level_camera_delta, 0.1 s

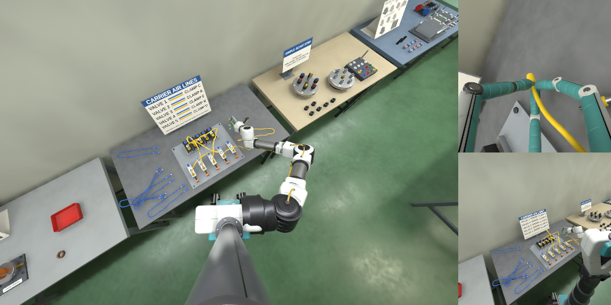R 13 1087 688, -36 62 69, 29 78 -55, 2, tips 0 -11 199, 5 4 199, -5 4 199. Base. Head -2 69. Camera 1140, 0 93 36, 100 0 0

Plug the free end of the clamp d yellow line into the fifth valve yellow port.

R495468496493500497503t500512496i484490493m516490493 B500500500
